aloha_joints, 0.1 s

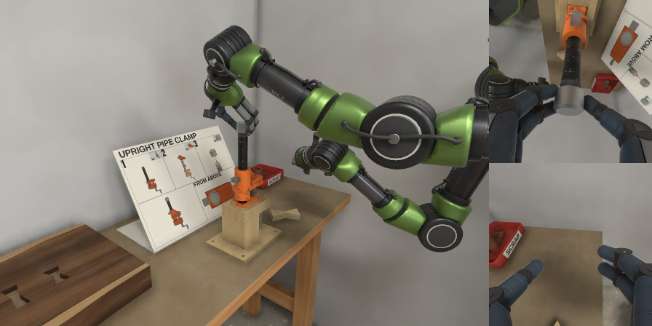R joints 6 9 120 -52 -83 154, 473 -463 160, -27 -80 -53, -95 32 -1, 66, tips 0 -42 146, 12 41 147, -12 41 147. L joints -27 78 38 31 -75 -168, 695 -242 345, -32 -49 -81, 85 -53 -2, 26, tips 0 21 144, 12 -23 146, -12 -20 146. Torso joints 495. Base. Camera 611 558 528, 9 -94 -33, -100 -10 1
[-0.467, 1.353, 0.670, 0.550, -1.315, -2.936, 0.20, 0.000, 0.021, 0.144, 0.012, -0.023, 0.146, -0.012, -0.020, 0.146, 0.101, 0.155, 2.102, -0.900, -1.446, 2.689, 0.52, 0.000, -0.042, 0.146, 0.012, 0.041, 0.147, -0.012, 0.041, 0.147, 0.495, 0.000, 0.000, 0.000]

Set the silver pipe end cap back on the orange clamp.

[-0.471, 1.327, 0.726, 0.521, -1.325, -2.889, 0.09, 0.000, 0.014, 0.142, 0.012, -0.016, 0.144, -0.012, -0.014, 0.144, 0.101, 0.155, 2.101, -0.900, -1.446, 2.689, 0.53, 0.000, -0.042, 0.146, 0.012, 0.042, 0.147, -0.012, 0.042, 0.147, 0.495, 0.000, 0.000, 0.000]
